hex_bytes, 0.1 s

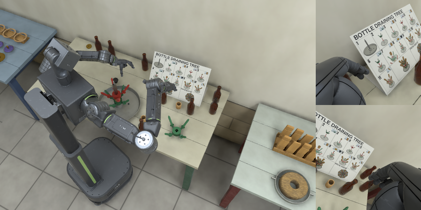R 27 1291 913, 0 100 0, 70 0 72, 81, tips 13 -10 103, 18 89 104, 3 90 105, -11 90 102, -24 88 86. L -225 1461 1218, 30 91 -29, -69 0 -72, 81, tips 12 11 103, 20 -89 104, 5 -90 105, -8 -34 56, -18 -33 50. Base. Camera 1727, -1 84 54, 100 1 0

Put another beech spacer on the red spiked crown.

7FA80180280080080000080080080080080080080080080080080080080080080080080080080080080000080080080080080080080080080080080080080080080074D6BE7FB
